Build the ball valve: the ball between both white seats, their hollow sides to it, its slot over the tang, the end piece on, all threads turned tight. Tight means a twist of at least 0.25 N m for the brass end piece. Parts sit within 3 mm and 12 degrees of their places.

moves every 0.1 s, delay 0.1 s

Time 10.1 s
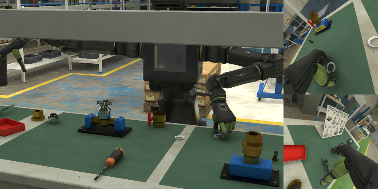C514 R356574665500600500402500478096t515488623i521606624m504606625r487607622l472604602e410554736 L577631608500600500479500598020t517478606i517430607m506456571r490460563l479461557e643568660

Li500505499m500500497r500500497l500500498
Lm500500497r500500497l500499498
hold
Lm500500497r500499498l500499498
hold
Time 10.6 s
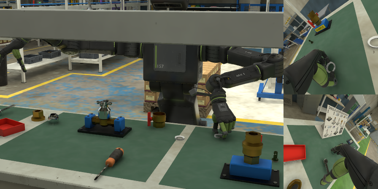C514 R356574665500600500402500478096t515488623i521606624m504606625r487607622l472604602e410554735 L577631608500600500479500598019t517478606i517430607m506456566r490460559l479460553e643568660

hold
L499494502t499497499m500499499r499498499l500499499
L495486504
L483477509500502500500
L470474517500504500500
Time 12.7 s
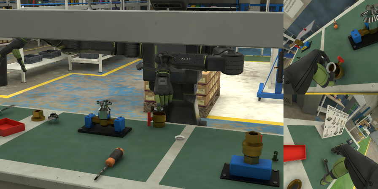C514 R356574665500600500402500478096t515488623i521606624m504606625r487607622l472604602e410554735 L518611638500600500504500600020t517478607i517430608m506455564r490458557l478459552e594562641

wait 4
L502499501
hold
hold
hold
L503504502
L505510504
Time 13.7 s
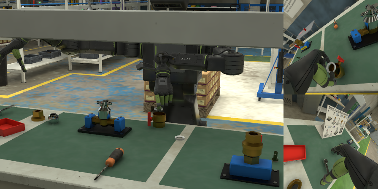C514 R356574665500600500402500478096t515488623i521606624m504606625r487607622l472604602e410554735 L518612638500600500504500600020t517478607i517430608m506455564r490458557l478459552e594562641

L504511504
L502508502t500498499i501503499
Lt500499500i500501500
Lt500501500i500499500
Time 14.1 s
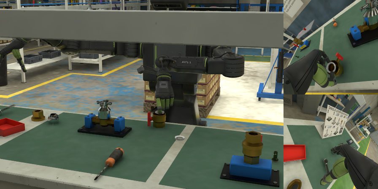C514 R356574665500600500402500478096t515488623i521606624m504606625r487607622l472604602e410554735 L520616639500600500504500600020t517478607i517430608m506455564r490458557l478459552e595565641

Lt499504500i499497500
Lt498505501i499495500
Lt499505500i499494500m500501504r500501504l500501502
Lm500501507l501503503
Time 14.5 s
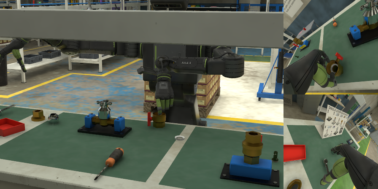C514 R356574665500600500402500478096t515488623i521606624m504606625r487607622l472604602e410554735 L519616639500600500504500600025t516481607i516427608m506455564r490458557l478459552e595565641

Lt501501499m500501507l500501503
Lm500500505r500500502
Lm500500503r500500502l500500502
Lm500500502r500500502
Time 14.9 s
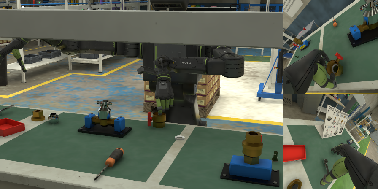C514 R356574665500600500402500478096t515488623i521606624m504606625r487607622l472604602e410554735 L519616639500600500504500600029t516484607i516423608m506457572r490459561l478460555e595565641

Lr500500502
Lr500500502l501500502
Lr500500502
Rr500499500
Ri501500500m501500500r500480501l501492504 Lr500501501l500500502
Ri502500500r501448487l503463506 Lr500501501
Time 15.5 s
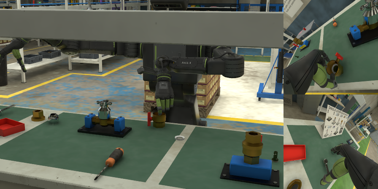C514 R356574665500600500402500478096t515488623i521606624m504606625r487606622l472604602e410554735 L519616639500600500504500600029t516483607i516423608m506457574r490459565l479461558e595565641

Ri502500500m502500500r502437457l507439486
Rr502458447l506447460 Lm500500501
Rr502486461l505473456
Rr501499487l501496474
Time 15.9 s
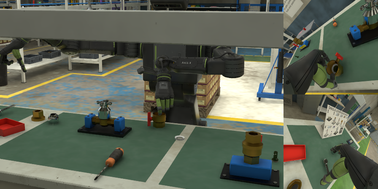C514 R356574665500600500402500478096t515488623i523606624m506606625r489540576l479539579e410554735 L519616639500600500504500600029t516483607i516423608m506457574r490460566l478461560e595565641

Rr500500498l500500491
R503500500t500505501i501492501m500494500r500500497l500501494 L502498500
R513507497500497500500t500512501i501485501m500488500l500500496 L502489500501501500500
R525515493500493500500t500513501i500486501m500488500 L502478500502501502500
